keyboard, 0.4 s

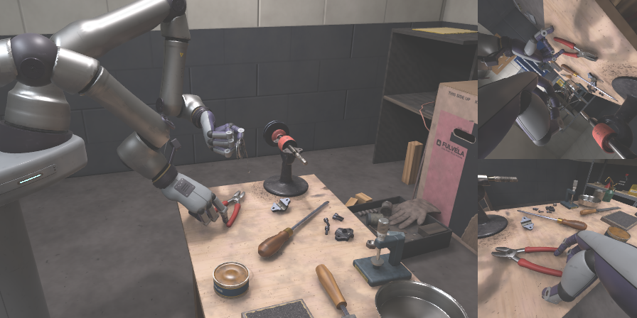R -79 544 865, 23 89 39, 82 4 -58, 43, tips 17 6 137, 27 95 138, 6 36 99, -11 31 88. L 16 398 1012, 95 0 -31, 30 -27 91, 0, tips 17 -42 112, 24 -57 114, 6 -33 84, -11 -29 74. Camera 558, 0 41 91, 100 1 0

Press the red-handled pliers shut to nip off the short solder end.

R> d10 r9 s5 z13 thumb 0 -10 0 index 1 12 -1 L> a1 f12 s10
